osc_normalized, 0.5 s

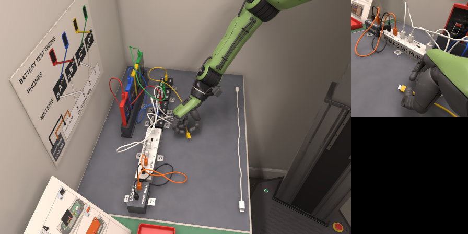R 242 -504 16, 29 31 -90, 73 -68 1, 7, tips 18 31 106, 18 63 107, 6 43 75, -10 40 66. Base. Camera 838 -174 824, -58 -37 -73, -54 84 0

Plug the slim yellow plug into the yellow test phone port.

[-0.055, -0.046, 0.033, 0.013, 0.021, 0.013, 0.84, 0.000, 0.000, 0.000, 0.000, 0.000, 0.000, 0.000, 0.000, 0.000, 0.000, 0.000, 0.000, 0.000, 0.000, 0.000]
